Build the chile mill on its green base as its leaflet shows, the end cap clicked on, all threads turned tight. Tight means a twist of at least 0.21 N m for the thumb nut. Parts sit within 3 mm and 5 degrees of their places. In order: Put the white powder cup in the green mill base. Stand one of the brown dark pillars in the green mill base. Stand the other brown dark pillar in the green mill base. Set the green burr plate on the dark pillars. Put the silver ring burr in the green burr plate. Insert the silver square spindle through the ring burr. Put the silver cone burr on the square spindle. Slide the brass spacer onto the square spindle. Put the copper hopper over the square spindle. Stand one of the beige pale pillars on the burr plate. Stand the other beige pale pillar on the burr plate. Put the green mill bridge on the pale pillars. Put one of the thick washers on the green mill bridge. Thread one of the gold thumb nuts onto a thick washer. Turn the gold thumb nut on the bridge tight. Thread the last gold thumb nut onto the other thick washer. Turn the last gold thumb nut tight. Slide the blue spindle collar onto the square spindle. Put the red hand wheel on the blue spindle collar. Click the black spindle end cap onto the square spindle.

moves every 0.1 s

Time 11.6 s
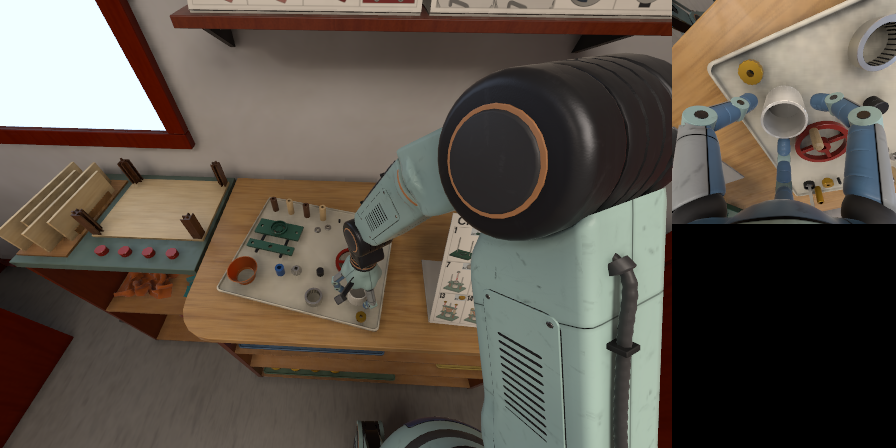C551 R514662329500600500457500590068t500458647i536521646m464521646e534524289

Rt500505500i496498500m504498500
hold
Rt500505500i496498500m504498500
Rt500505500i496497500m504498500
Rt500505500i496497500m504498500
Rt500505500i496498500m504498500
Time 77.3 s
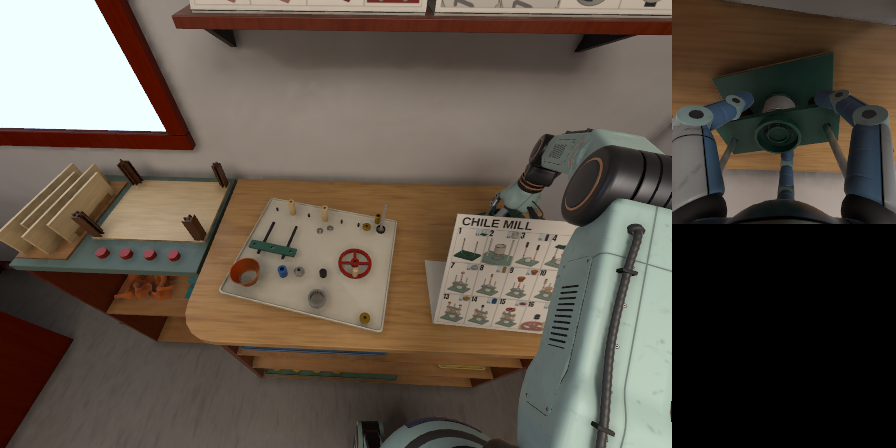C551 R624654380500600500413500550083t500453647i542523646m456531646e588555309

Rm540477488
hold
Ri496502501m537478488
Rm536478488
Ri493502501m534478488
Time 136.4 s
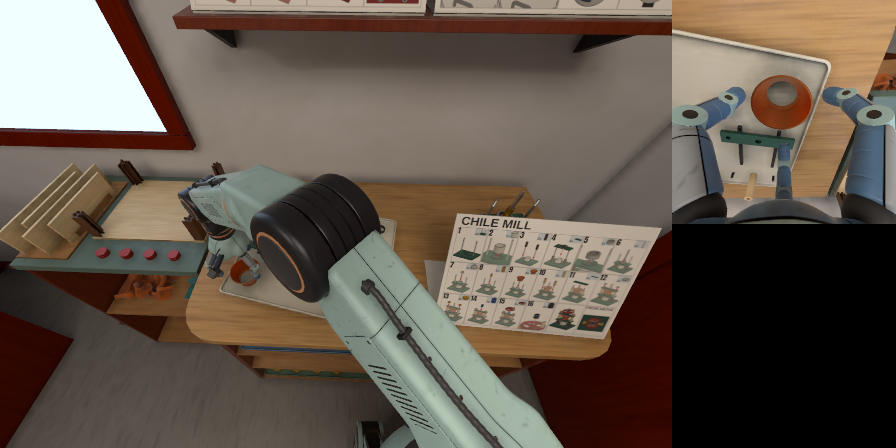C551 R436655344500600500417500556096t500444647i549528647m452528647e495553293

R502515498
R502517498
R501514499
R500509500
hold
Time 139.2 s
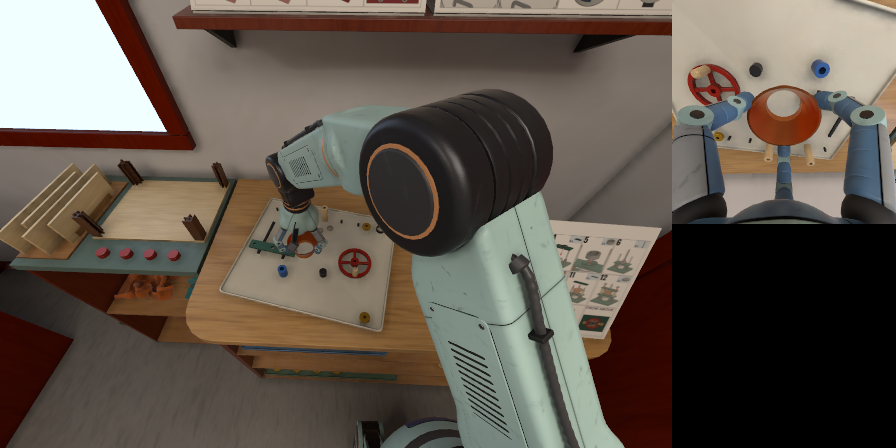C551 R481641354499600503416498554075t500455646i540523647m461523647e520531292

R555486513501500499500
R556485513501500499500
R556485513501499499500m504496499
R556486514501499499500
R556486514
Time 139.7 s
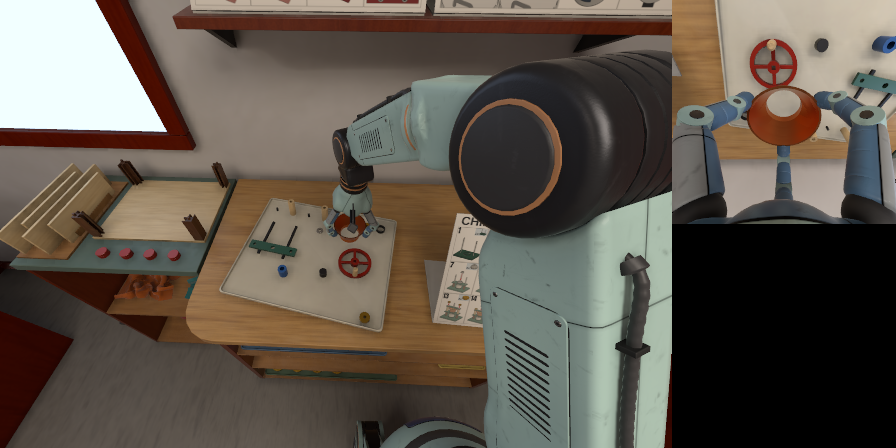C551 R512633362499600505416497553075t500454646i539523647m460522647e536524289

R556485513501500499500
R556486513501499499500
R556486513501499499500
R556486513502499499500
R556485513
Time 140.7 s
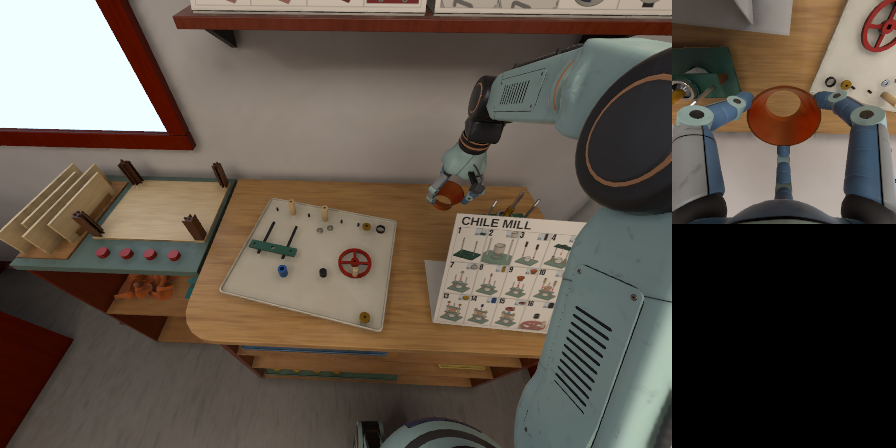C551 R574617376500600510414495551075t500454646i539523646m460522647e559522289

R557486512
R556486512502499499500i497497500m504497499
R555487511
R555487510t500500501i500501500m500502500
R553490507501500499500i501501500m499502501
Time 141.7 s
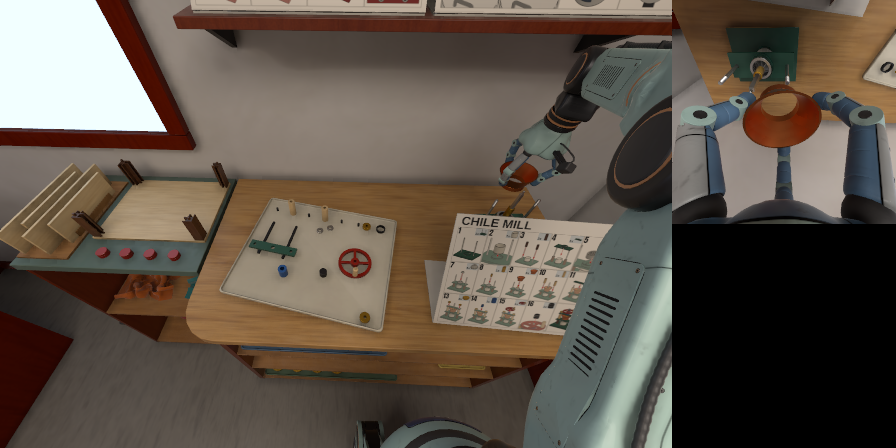C551 R613609382500599513413494549071t500456647i538521646m462522647e578532296

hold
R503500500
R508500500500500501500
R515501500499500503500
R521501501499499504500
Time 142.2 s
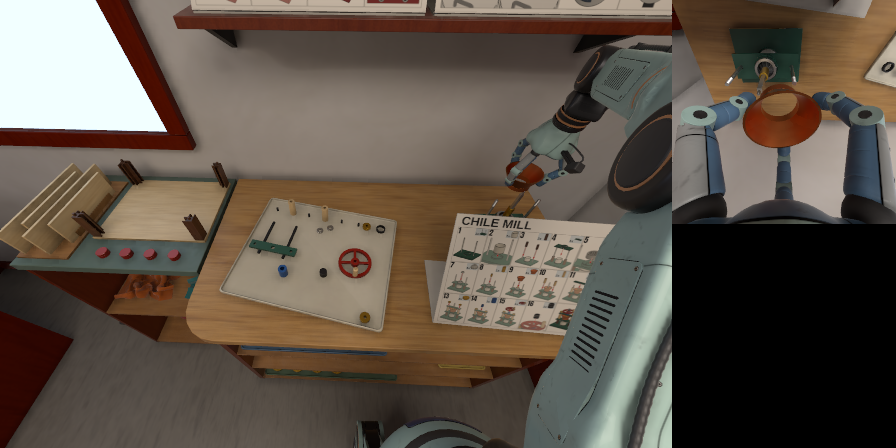C551 R618609382497599512413492549071t500456647i538521646m462522647e580534297

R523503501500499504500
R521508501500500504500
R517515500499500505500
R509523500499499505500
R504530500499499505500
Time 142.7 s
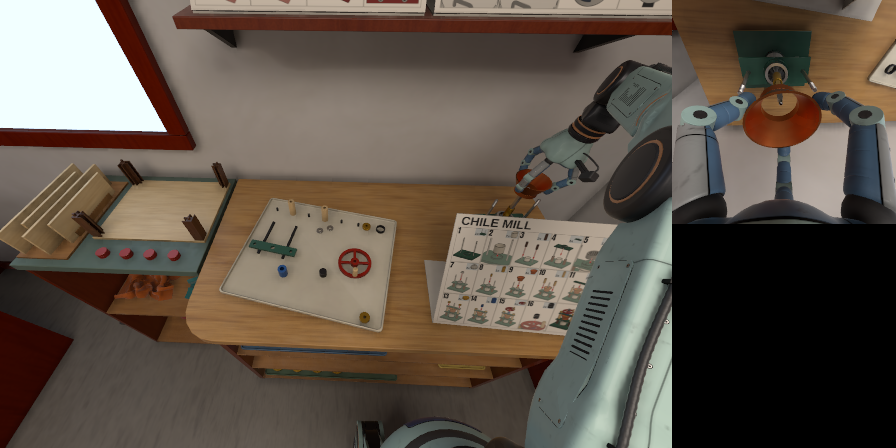C551 R626617383488599510414484548071t500456647i538521646m462522647e589544301

R501532501
R501531500500500502500
R500531500
R500529500
R500522500
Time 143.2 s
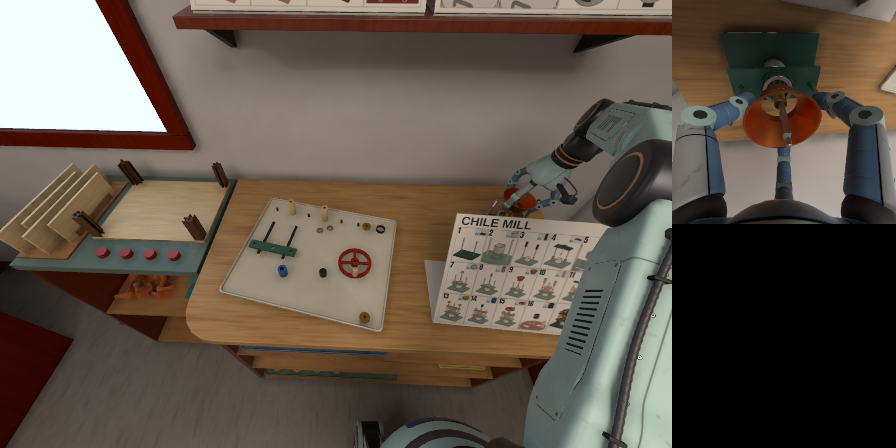C551 R626634383485598510414482548071t500456647i538521646m462522647e592549304

R500515500
R500508500
hold
hold
R499501499
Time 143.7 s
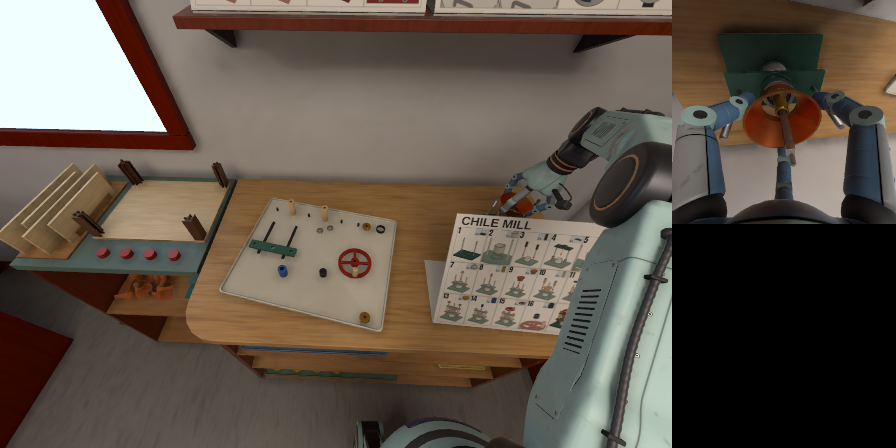C551 R626637383485598510414482548071t500456647i538521646m462522647e592551305

R499503499
R499504500
R500505501
hold
hold
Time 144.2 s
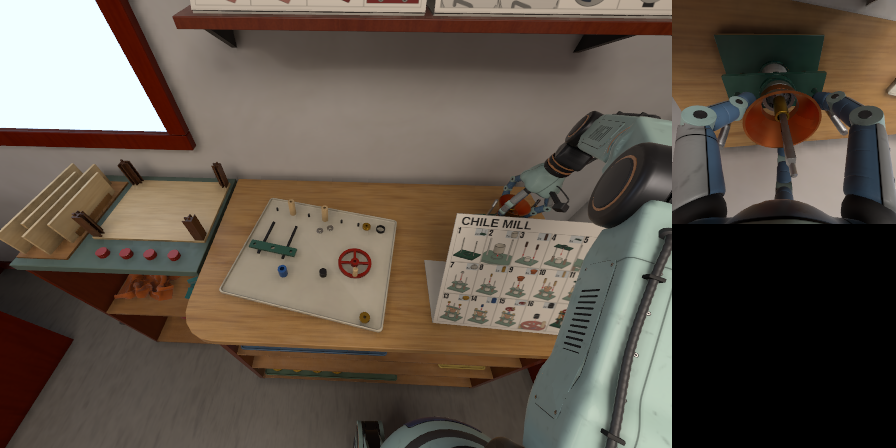C551 R626639383485598510414482548071t500456647i538521646m462522647e592551305

hold
R500502499501500500500
R500505499
R500505499
R500505500
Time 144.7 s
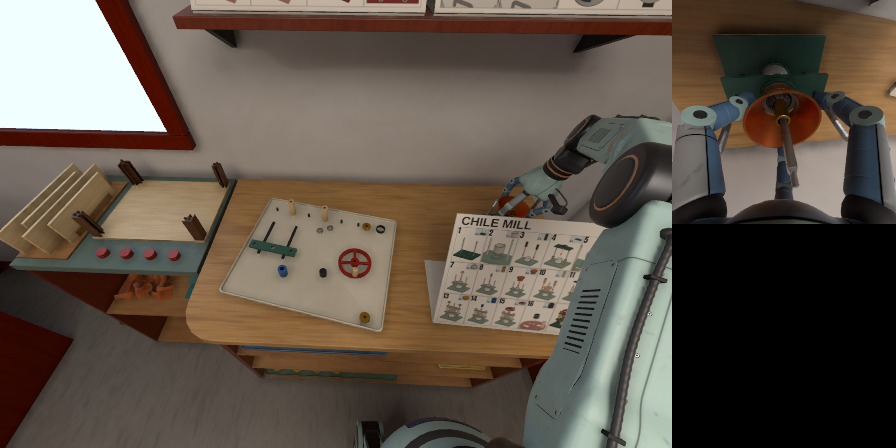C551 R626641382485598511414482548071t500456647i538521646m462522647e592551305

R500504500
R500505500
R500506500
R500506500
R500504500
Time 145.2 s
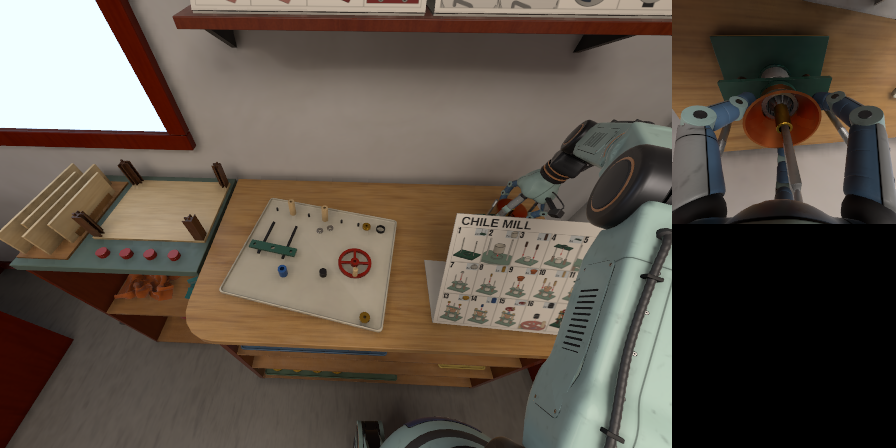C551 R626643382485598511414482548071t500456647i538521646m462522647e592552305

hold
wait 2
Rt500489500i510506500m490506500
Rt500486500i512508500m488507500
hold
hold
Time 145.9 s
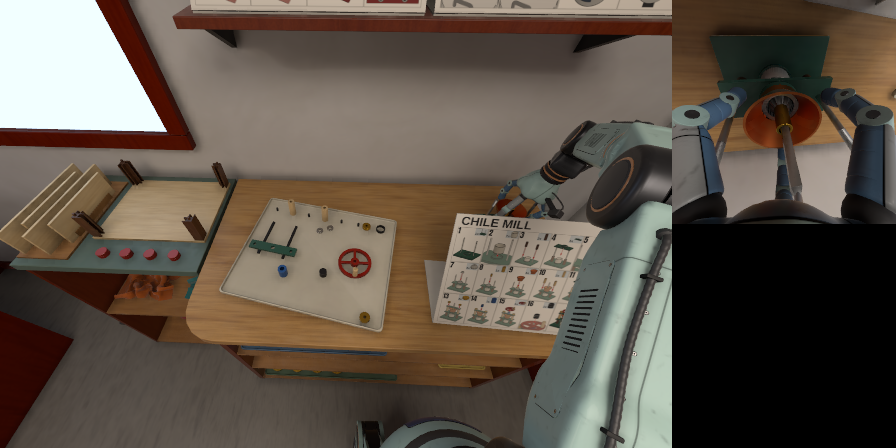C551 R626644382485598511414482548095t500444647i548528647m452528647e592552305

hold
hold
R500494500i501500500
R500482500
R500468500
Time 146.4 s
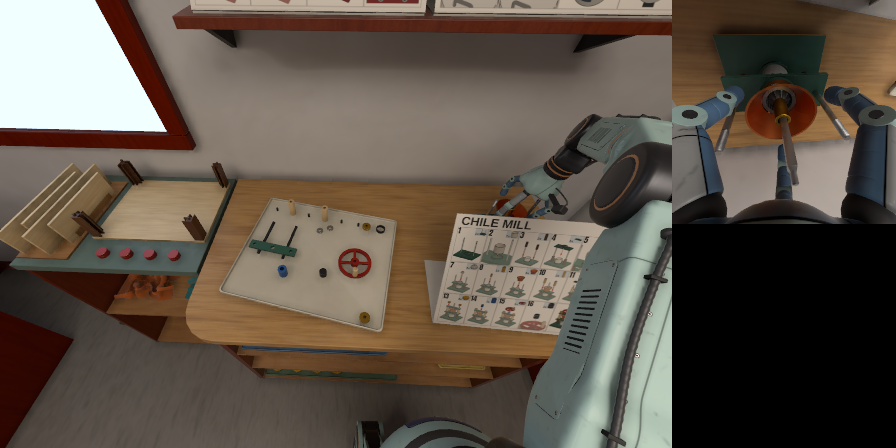C551 R626638382485598511414482548099t500442647i550529646m450529647e592551305

R499456500
R499455499
R500464499
R501479500
R501491501
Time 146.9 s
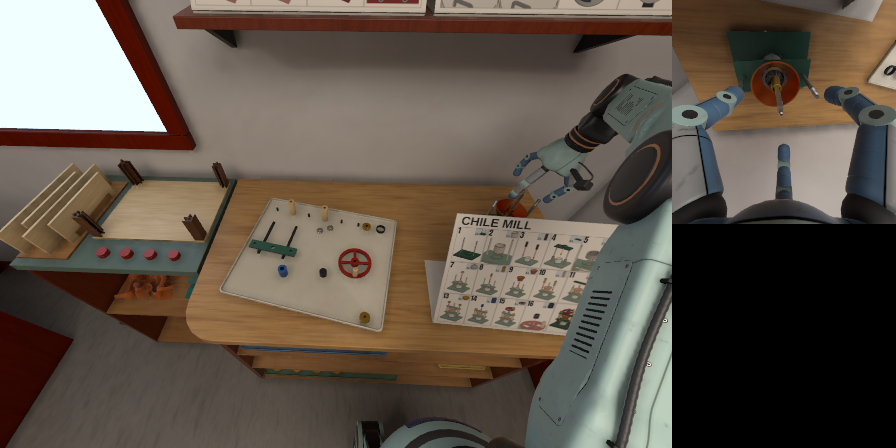C551 R626620382485598511414482548099t500442647i550529646m450529647e590545302

R500498500
hold
hold
R494492501500501500500t500512500i489494500m510494500
R486486503500502500500
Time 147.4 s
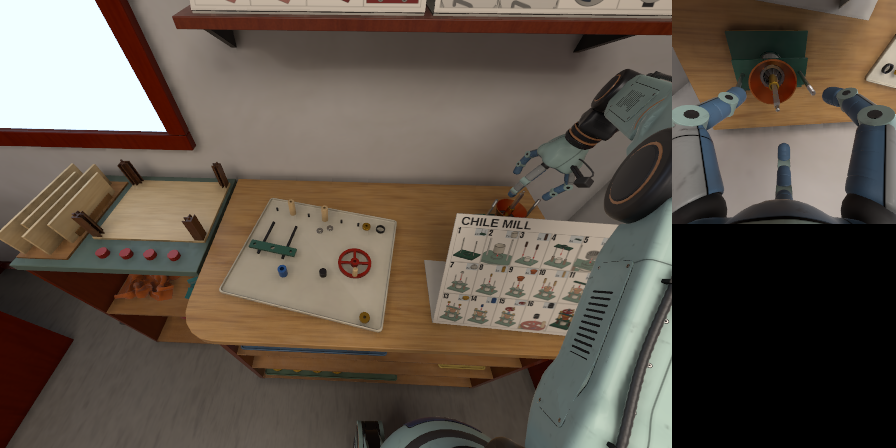C551 R624618383486598511415482549088t500448647i545526647m455526647e589544301

R469490506499504500500i490494500m510494500
R453499508498506500500t500507499i490494500m510494500
R443507510498507499500t500511500i490494500m511494500
R441512511499507499500t500512500i490494500m511494500
R441515511499507500500t500512500i490494500m511494500
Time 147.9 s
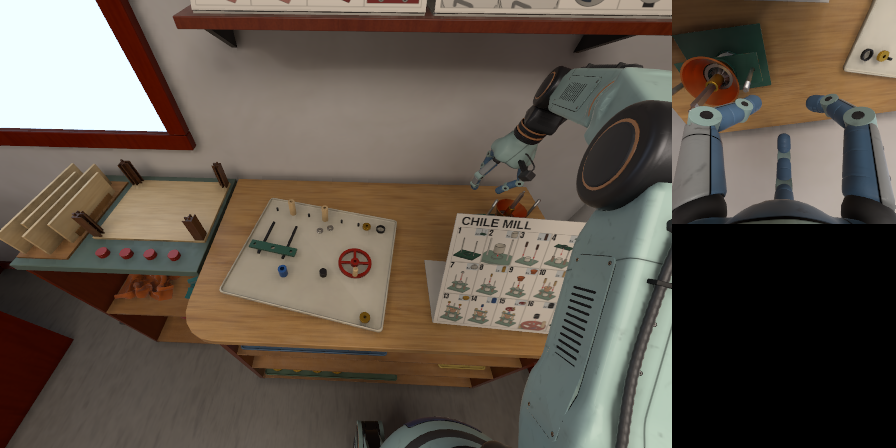C551 R597620387488599510421484559054t500464647i531518647m470517647e577537301

R441515510498508500500t500506500i496498500m504498500
R441515510498508499500t500505498i494497498m506497498
R440515511499508499500t500505500i496498500m504498500
R441515511499507500500
R441515510498507500500t500503501i498498501
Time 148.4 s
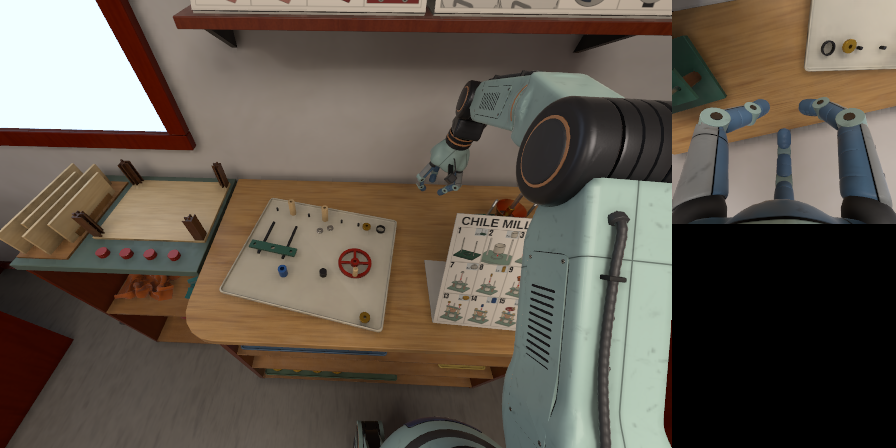C551 R568627392491599509429488569039t500473646i524514646m477514647e562537305

R441515510498508500500t500503499i496497499m505497499
R440516510499508499500t500501500i499499500m500499500
R440516511499508499500
R442515510499508500500m498501500
R441515510499507500500
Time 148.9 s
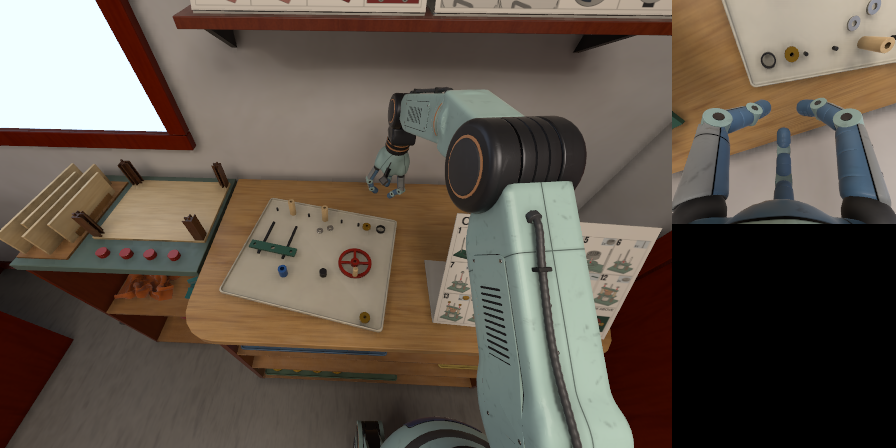C551 R532637398494600506441491581035t500474647i522513646m478513647e547545312

R441515510499507499500
R441516511500508499500
R442515510500508499500
R445515510499507500500
R451514509499506500500
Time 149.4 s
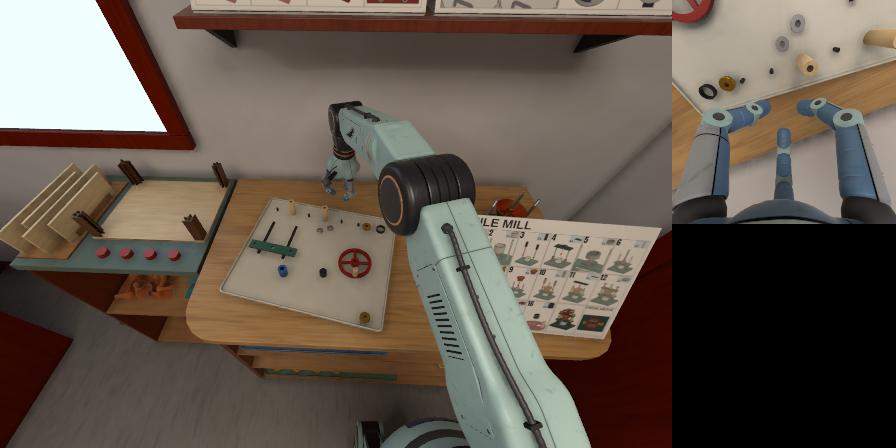C551 R501645404498600505453495588035t500474647i522513646m477513646e530563319

R463511507500505500500
R475507505501503500500
R488504502
hold
hold
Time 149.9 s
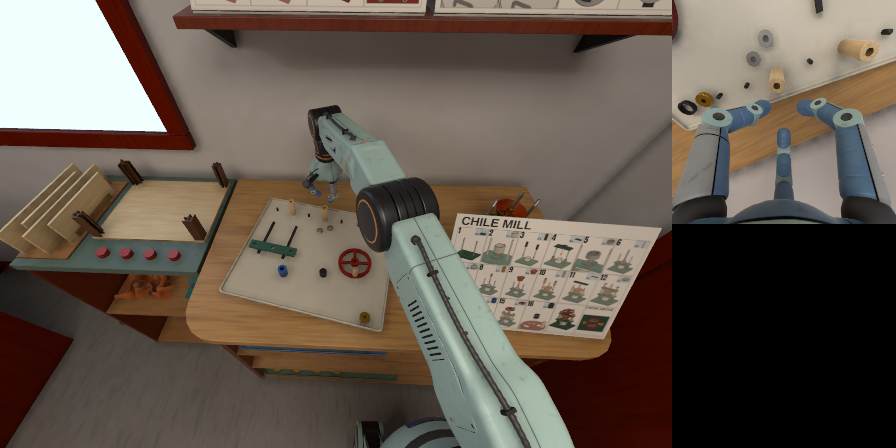C551 R492648405498600505456494590035t500474647i522513646m477513646e523576321

hold
hold
B500502500
B500507500
B500514500
B500521500
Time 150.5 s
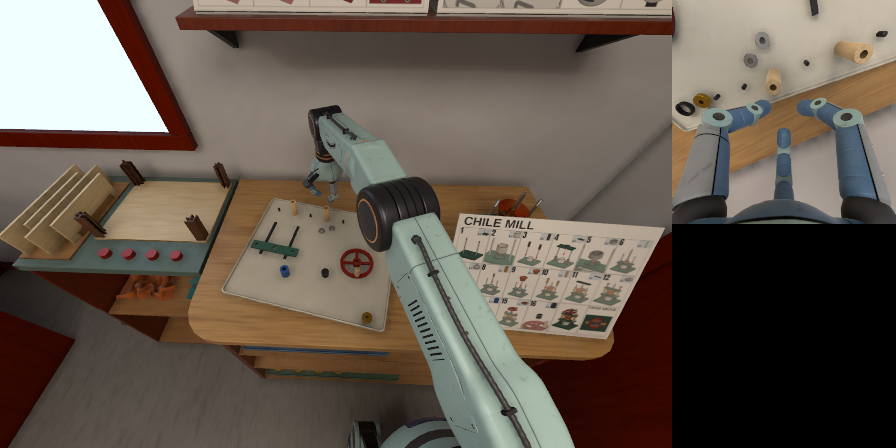C551 R492648405498600506456494590036t500474647i522513646m477513646e522575321

B500527500
B499531500
B499532500
B500532500
B500530500
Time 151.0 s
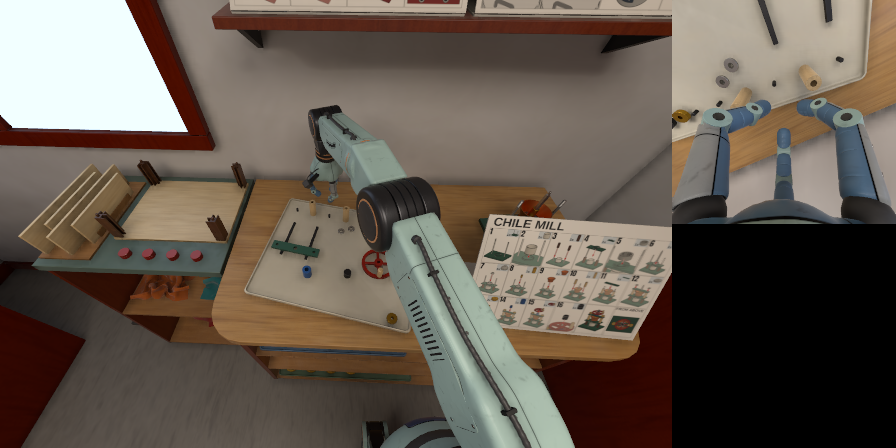C551 R492648406498600506456494590036t500474647i522513646m477513646e523575321

B500526500
B500521500
B500514500
B500506500
hold
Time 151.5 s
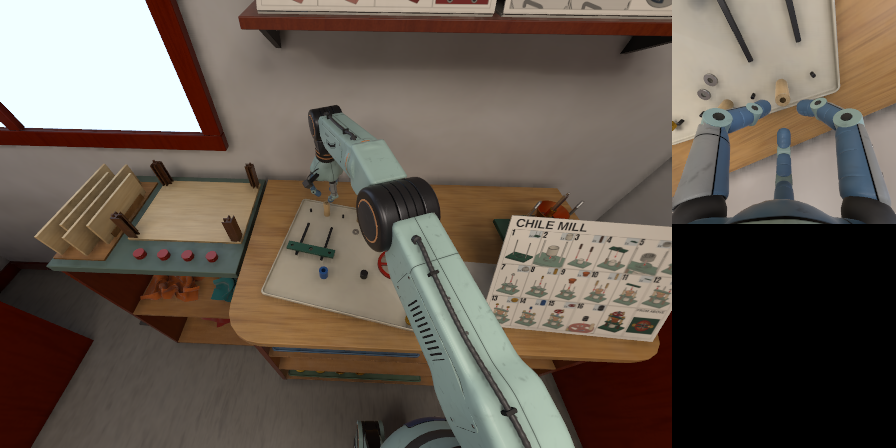C551 R492648405498600505456494590036t500474647i522513646m477513646e524575321

hold
hold
hold
R497511499
R496521498499500499500
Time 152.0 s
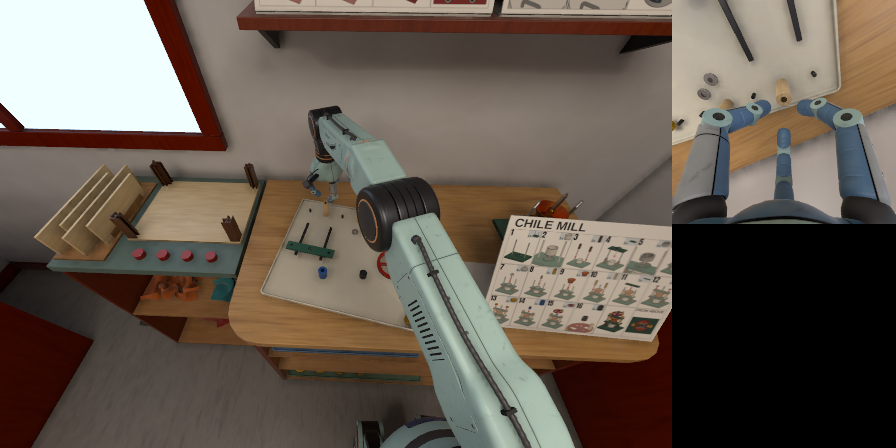C551 R492649405498600506456494590036t500474647i522513646m477513646e523576321

R496525498
R497522499
R499513499
hold
hold
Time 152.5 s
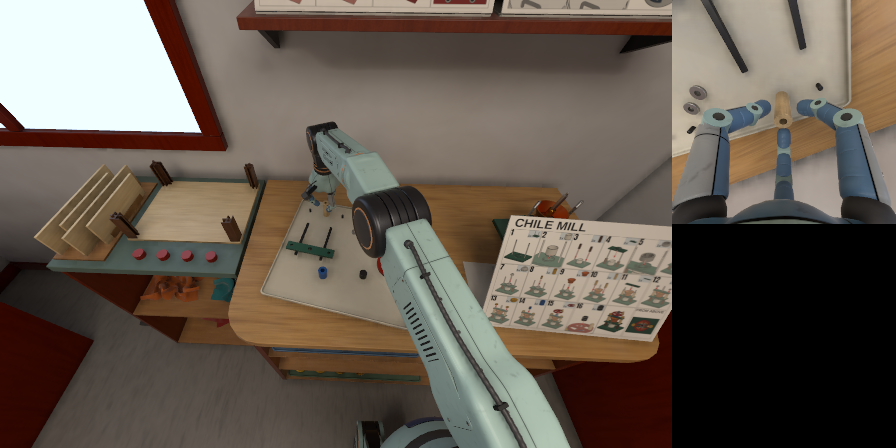C551 R490658405499600505456495590036t500474647i522513646m477513646e522581322

hold
hold
Rt500505500i496498500m504498500
hold
Rt500505500i496498500m504498500
Rt500505500i496498500m504498500
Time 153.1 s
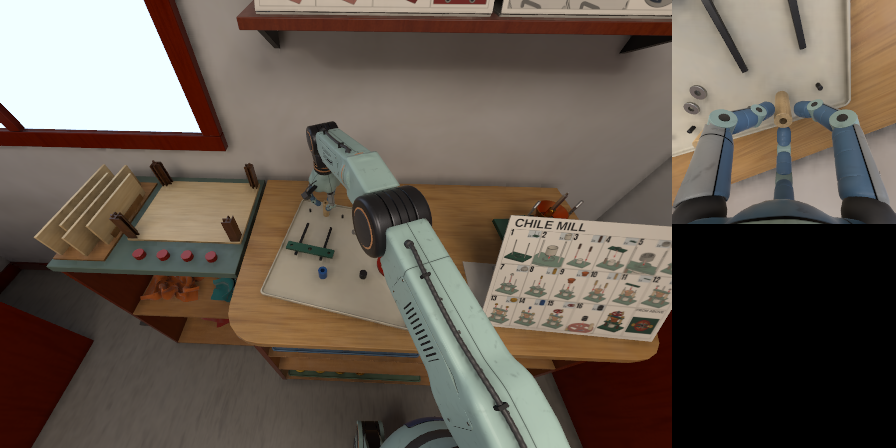C551 R490658405499600505456495590027t500479647i519511647m481511646e522581322

Rt500505500i496498500m504498500
Rt500505500i496498500m504498500
Rt500505500i496497500m504498500
Rt500501500i496497500m500499500
Rt500502499i499499499m501499499
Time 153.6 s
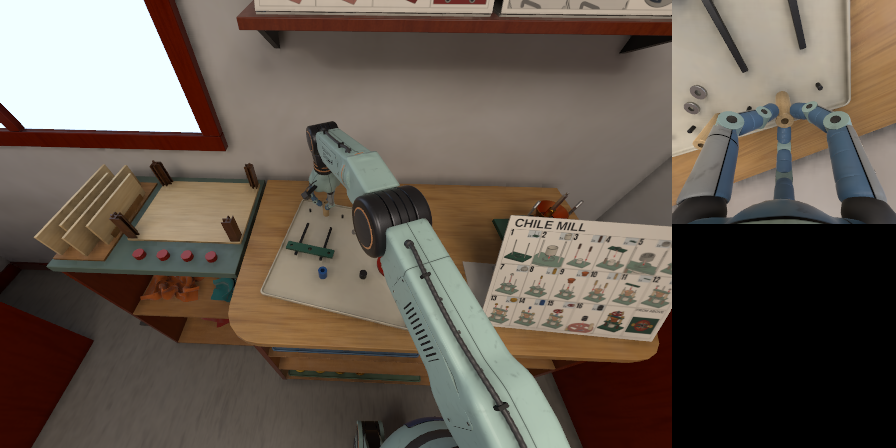C551 R490658405499600505456495590018t500484647i514508647m483510647e522581322

Rt500506497i493497496m508495496
Rt500511495i488494493m514492493
Ri489494494
hold
Ri489494494
Rm513492493
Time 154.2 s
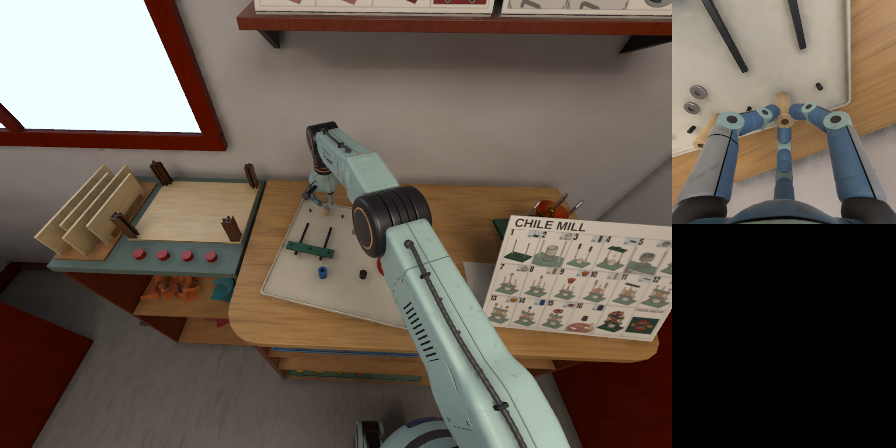C551 R491658405499600505456495590015t500486646i513507646m485509646e522581322

Ri488494494
R500494500t500510495
R500485500m514491493
R509475499i487494493m514491492
R523469496
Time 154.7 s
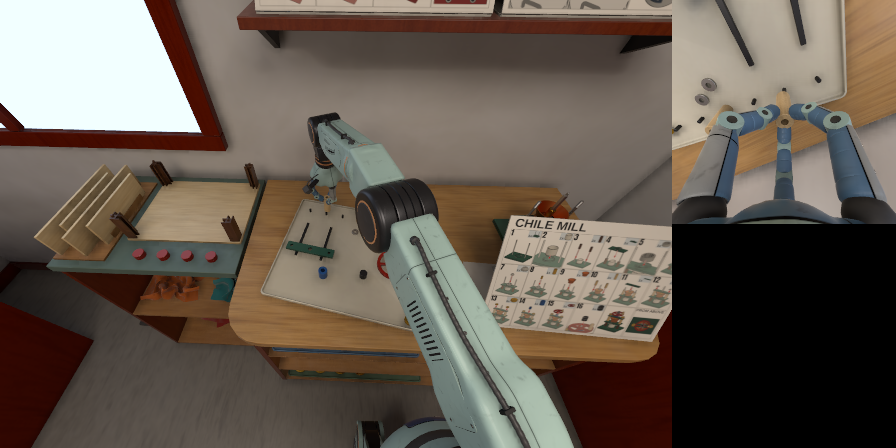C551 R493650404499600505456495590015t500486646i513507646m485509646e523576321

R539468494
R551476492t500511495m515491492
R556482491499499500500
R557485490i486494492m515490491
R557486490500499500500t500512494i485493492m517489490
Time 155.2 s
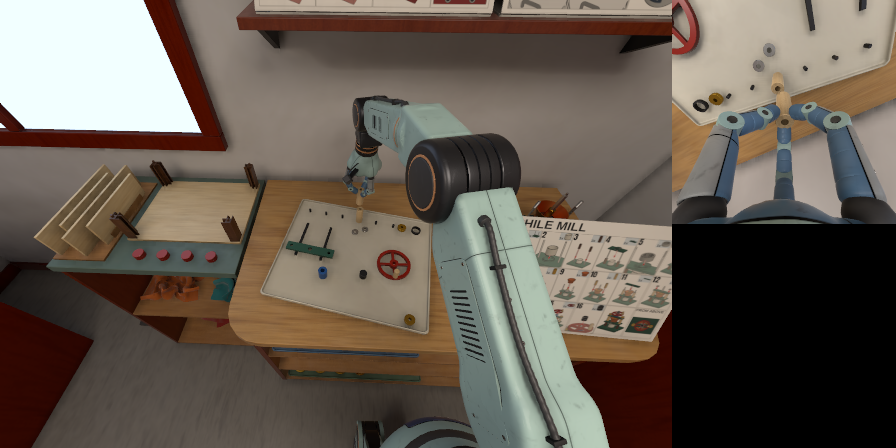C551 R522639400498600505455495589015t500486646i513507646m485509646e537553315

R558486490
R558485491500499499500
R558486491
R558486491
R557486491499499500500
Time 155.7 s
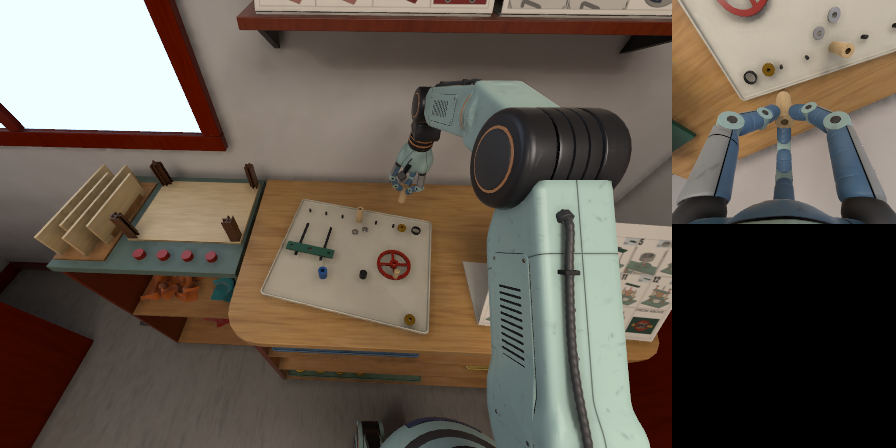C551 R553631395498600505454495589015t500486646i513507646m485509646e552541309

R558486490
R558486490500499499500
R558486491500499499500
R558486491
R557487491500499500500
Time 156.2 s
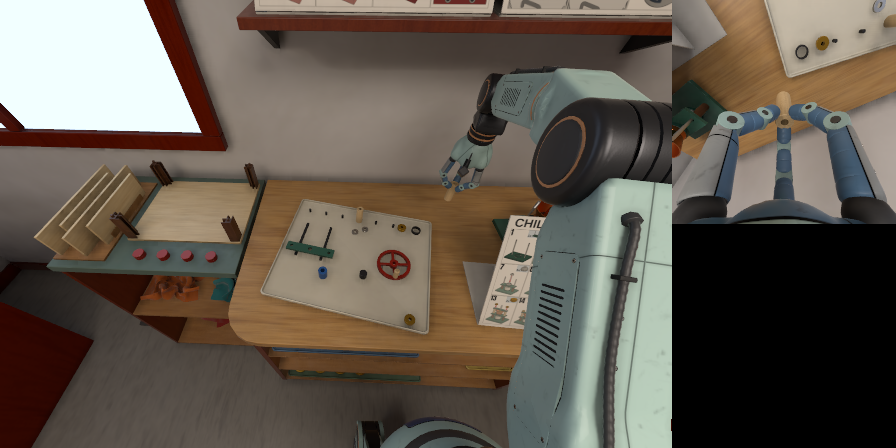C551 R585623389498600505452495588015t500486646i513507646m485509646e566538305

R558486491
R557486490500499499500
R558486491
R557486491500499499500
R557487491
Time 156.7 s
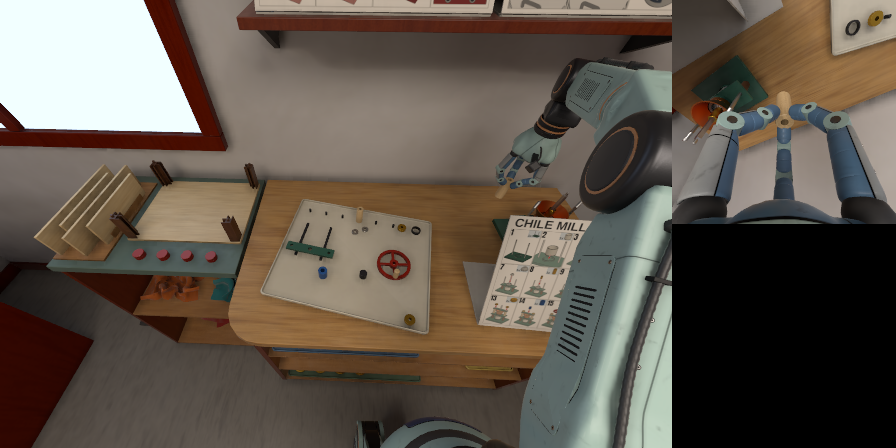C551 R617616384498600505450494587015t500486646i513507646m485509646e580540303

R555488491
R552488492500499500500
R542490493
R530494495
R516497497
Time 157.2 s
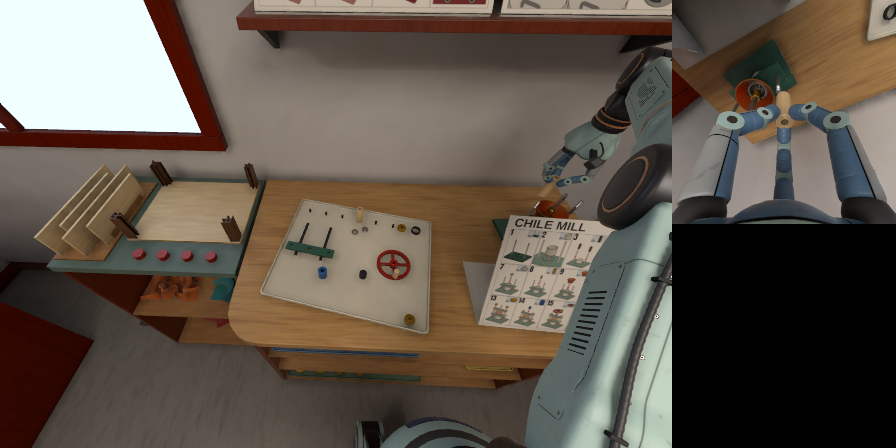C551 R639611381498600505450494586015t500486646i513507646m485509646e594550304

R506499499
R501500500
hold
hold
R500504500500500499500t499512494i485494493
R500509499500500498500
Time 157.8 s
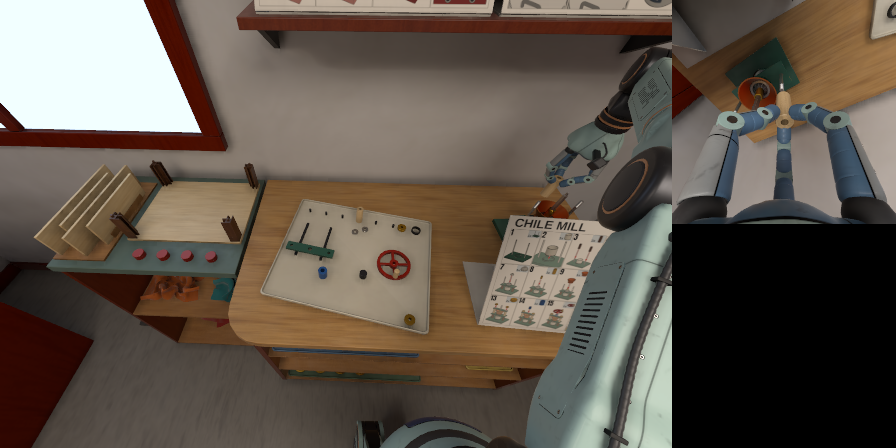C551 R640611380498600505450494586015t500486646i513507646m485509646e595551304

R500510499
R500509500
hold
R500502500
hold
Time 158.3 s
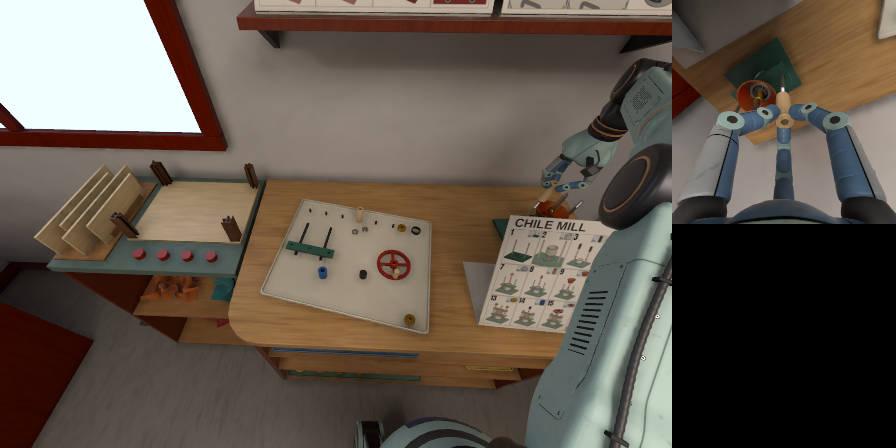C551 R640615380500600505449495586015t500486646i513508646m485509646e594550303

hold
R500502500500500501500
R501504500500500502500
R501505500500500502500
R500506500
R500507500
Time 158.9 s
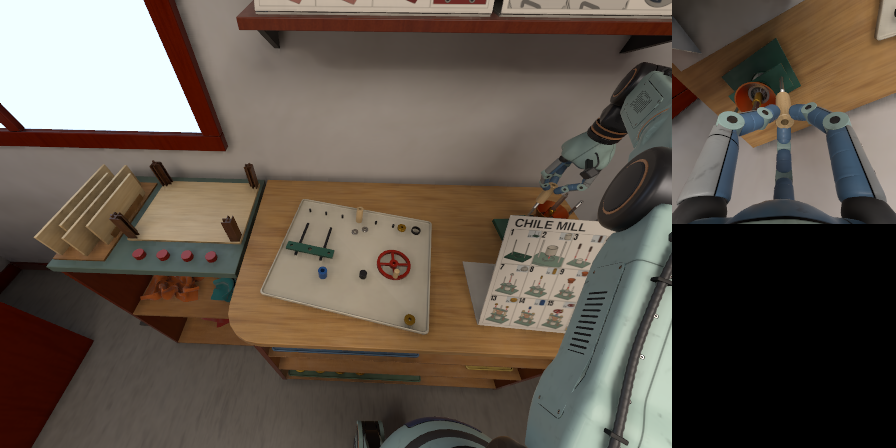C551 R640617380497600505450494586015t500486646i513508646m485509646e595552304

R500508500
R500514500
R500521500
R500525500
R500528500
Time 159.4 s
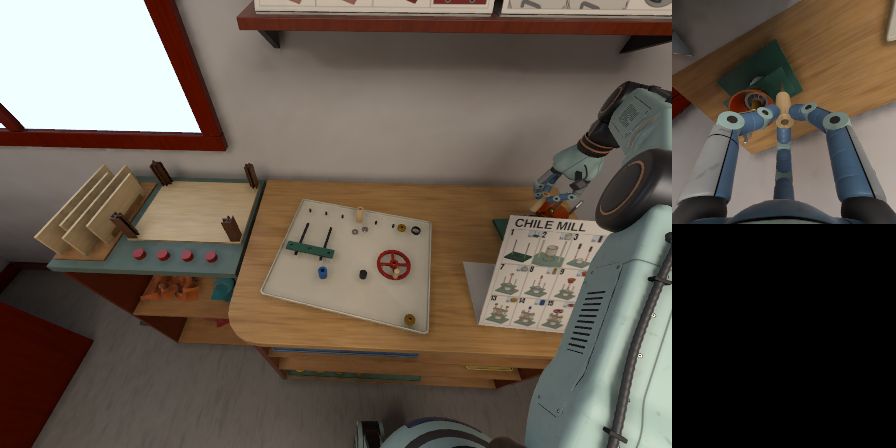C551 R640626380497600505450494586015t500486646i513508646m485509646e595553304

R500528500
R500527500
R500523500
R500517500
R500509500
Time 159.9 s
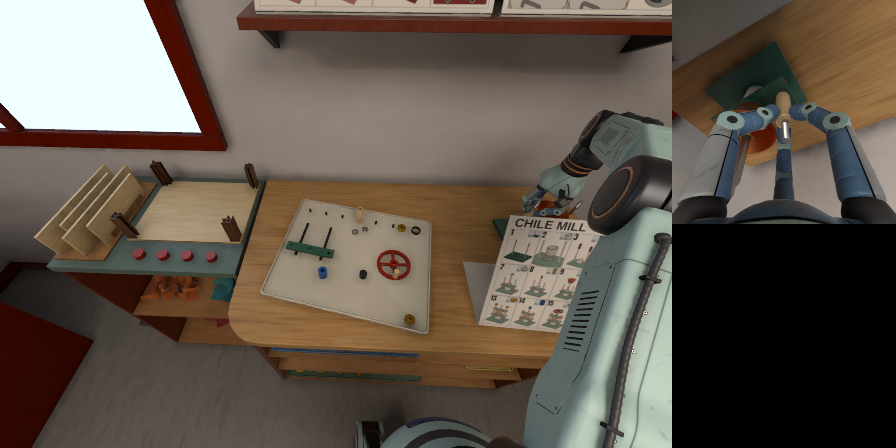C551 R640640380497600505450494586015t500486646i513508646m485509646e596556306

hold
Rt499512494i486494492m518491490
hold
Rt499509496i489495495m514493493
Rt500503499i496498499m505497498
Rt500499500i501500500m499500500
Rt500497500i502502500m497501500
Rt500495500i504503500m496502500
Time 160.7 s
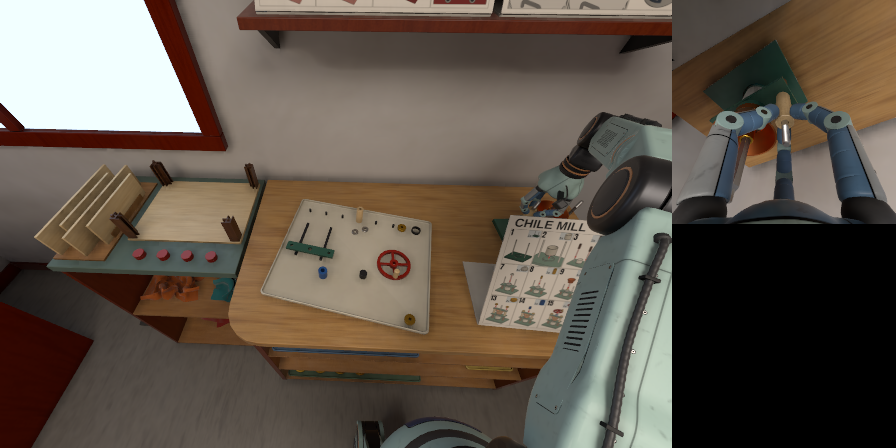C551 R640640380497600505450494586019t500484647i514508646m483510647e596556306

Rt500488500i509505500m492505500
Rt500490500i508504500m494503500
Rt500494500i505502500m497501500
Rt500499500
Rm501500500
R500498500m501500500
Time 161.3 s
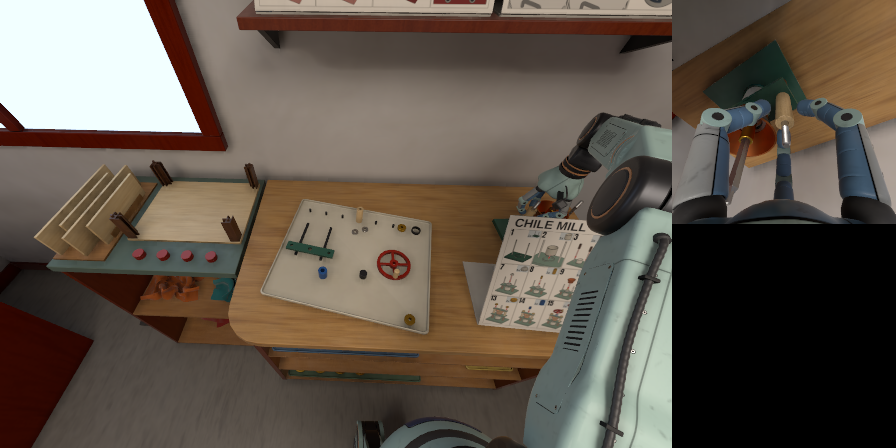C551 R640640380497600505450494586036t500474647i522513646m477513647e596556306

R500489500
R498480501500499500500
R486476502500497500500
R470479504500495500500
R454489506500492499500
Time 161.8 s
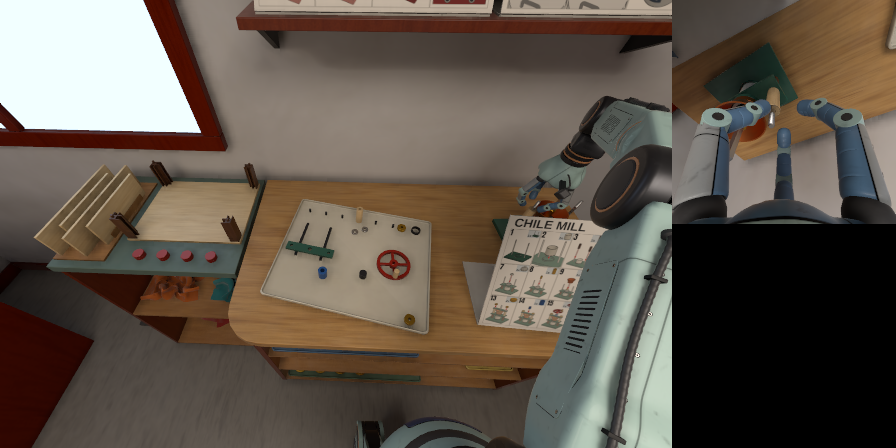C551 R634631381497600505446494584036t500474647i522513646m478513647e592550305

R444500507500490499500
R439506508500489500500
R439508509500489500500
R440508509500490500500
R440507508500490500500
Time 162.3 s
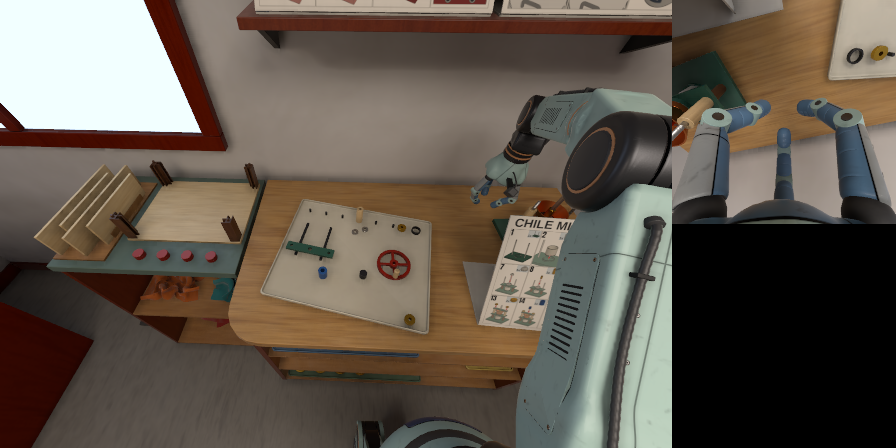C551 R602633385498600505431495572036t500474647i522513646m478513647e576541305

R440507508500489500500
R440508508500489500500
R441507508500489500500
R440507508500489500500
R440507508500490499500
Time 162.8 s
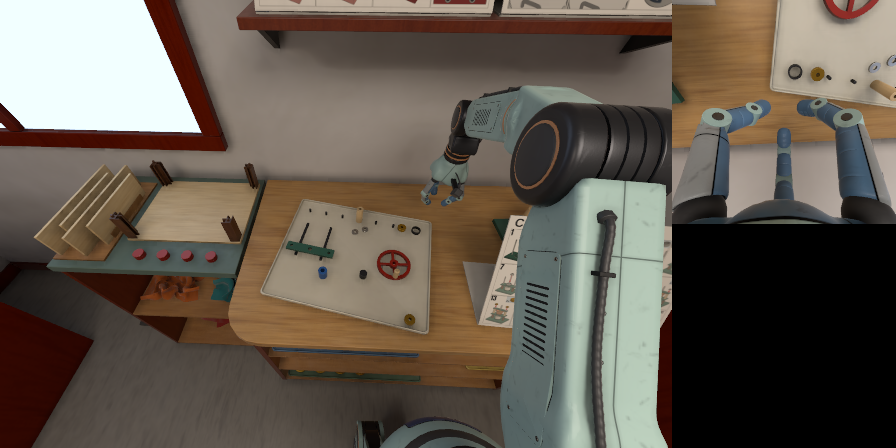C551 R572637389498600504418496557036t500474647i522513646m478513647e561540307

R440508508500490499500
R440508508501489500500
R440508508501489500500
R440507508500489500500
R439507508500489500500
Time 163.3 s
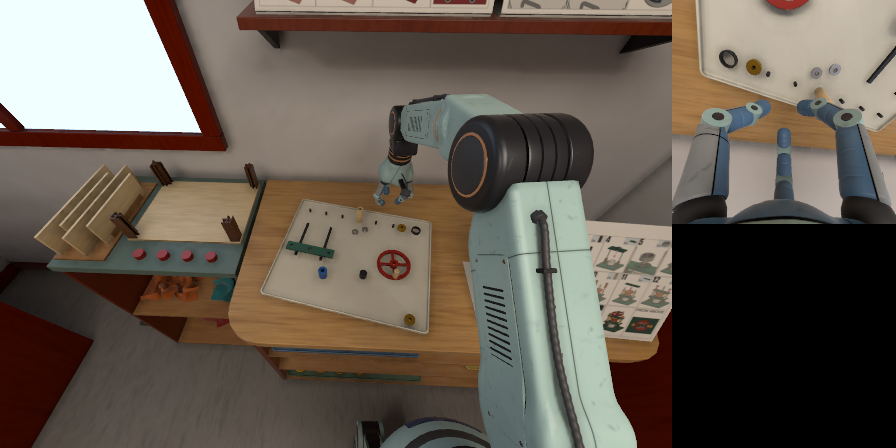C551 R536641394499600504407497538036t500474647i522513646m478513647e545545311

R439507508500490500500
R441507508500490500500
R441508508501489500500
R441508508501489500500
R444507507500490500500
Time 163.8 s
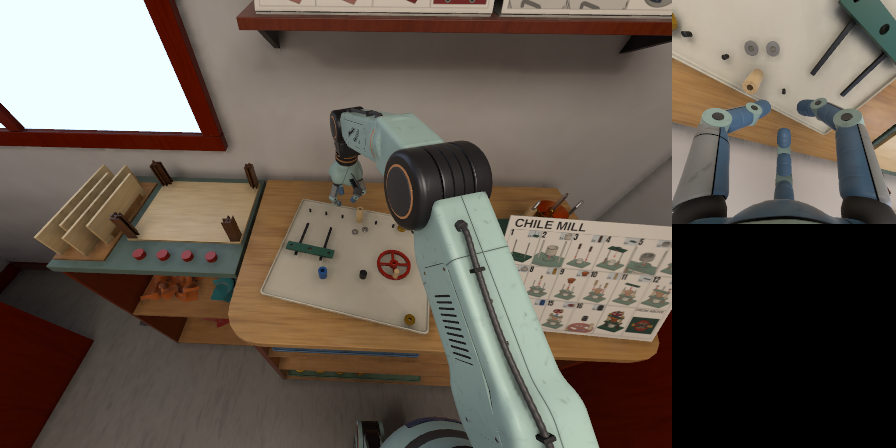C551 R503645398499600504402498518036t500474647i522513646m478513647e529558316

R449507507500491500500
R462506505500493500500
R475505503500496501500
R489502502501498501500
R497501501
